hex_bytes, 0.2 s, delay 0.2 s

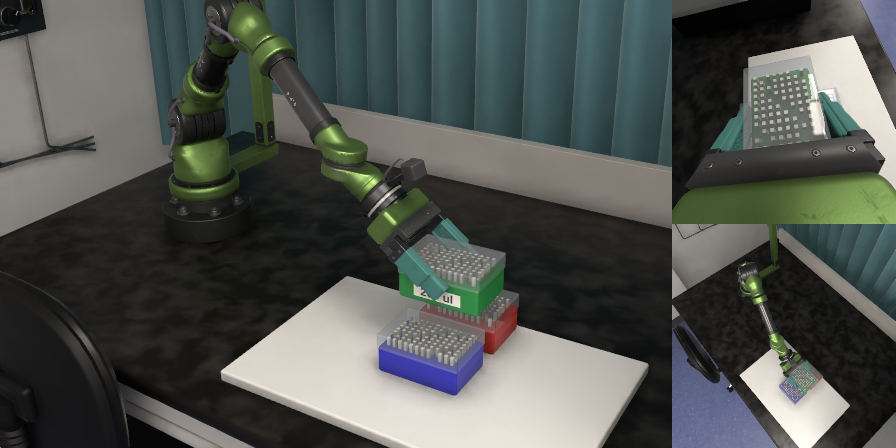R 133 586 1064, 65 62 -44, -56 0 -83, 88. Camera 729, -2 43 90, 100 4 0

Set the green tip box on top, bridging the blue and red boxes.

7DF7FF81A80080080033C
